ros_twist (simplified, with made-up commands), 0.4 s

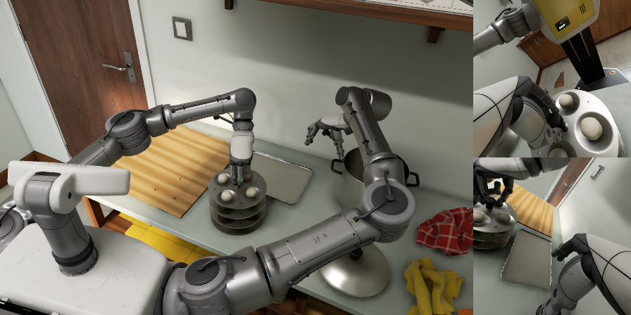R 703 -409 1048, 0 0 -100, 52 85 0, 104, tips 9 -10 133, 25 113 135, 7 113 135, -11 44 71. L 563 -161 994, -1 -1 -100, 97 23 -1, 24, tips 15 -30 134, 25 -71 135, 6 -69 135, -11 -46 60. Base. Camera -237 -385 1768, 74 21 -64, 27 -96 -1

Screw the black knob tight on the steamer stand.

right_twist: {linear: {x: 0.000, y: 0.000, z: 0.000}, angular: {x: 0.00, y: 0.00, z: 0.00}}
right_gripper: {position: 0.104}
right_thumb: {thumb_x: 0.000, thumb_y: 0.000, thumb_z: 0.000}
right_index: {index_x: 0.000, index_y: 0.000, index_z: 0.000}
right_middle: {middle_x: 0.000, middle_y: 0.000, middle_z: 0.000}
right_ring: {ring_x: 0.000, ring_y: 0.000, ring_z: 0.000}
left_twist: {linear: {x: -0.001, y: 0.001, z: -0.001}, angular: {x: 0.01, y: 0.01, z: 0.07}}
left_gripper: {position: 0.023}
left_thumb: {thumb_x: 0.000, thumb_y: 0.047, thumb_z: 0.011}
left_index: {index_x: 0.002, index_y: -0.022, index_z: 0.003}
left_middle: {middle_x: 0.001, middle_y: -0.024, middle_z: 0.006}
left_ring: {ring_x: 0.000, ring_y: 0.000, ring_z: 0.000}
cmd_vel: {linear: {x: 0.000, y: 0.000}, angular: {z: 0.000}}
